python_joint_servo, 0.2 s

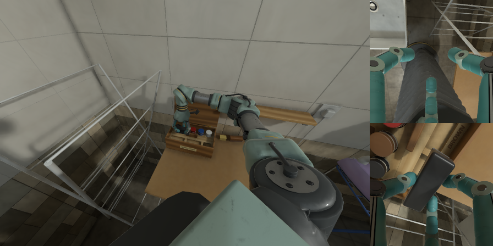R joints 69 52 -71 84 -136 111 46, 523 -369 178, -4 4 -100, -60 80 6, 37, tips 0 -31 147, 21 13 145, -20 13 145. L joints 146 65 -101 129 -103 123 2, 332 299 515, 26 0 -97, 91 -34 24, 55, tips 0 35 147, 30 -18 147, -31 -18 147. Torso joints 497. Base. Head -38 42. Camera 92 -52 719, 58 -46 -67, -61 -79 0
right.servo_j([1.199, 0.915, -1.242, 1.465, -2.375, 1.939, 0.805])
right.gripper.move(0.037)
right.move_thumb(0.000, -0.031, 0.147)
right.move_index(0.021, 0.013, 0.145)
right.move_middle(-0.020, 0.013, 0.145)
left.servo_j([2.554, 1.128, -1.771, 2.247, -1.797, 2.153, 0.034])
left.gripper.move(0.055)
left.move_thumb(0.000, 0.035, 0.147)
left.move_index(0.030, -0.018, 0.147)
left.move_middle(-0.031, -0.018, 0.147)
torso.move(0.497)
base.move(0.000, 0.000, 0.000)
head.move(-0.662, 0.735)

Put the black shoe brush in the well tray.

right.servo_j([1.208, 0.826, -1.253, 1.359, -2.390, 1.919, 0.797])
right.gripper.move(0.022)
right.move_thumb(0.000, -0.021, 0.144)
right.move_index(0.021, 0.007, 0.144)
right.move_middle(-0.020, 0.005, 0.144)
left.servo_j([2.555, 1.128, -1.770, 2.248, -1.796, 2.154, 0.034])
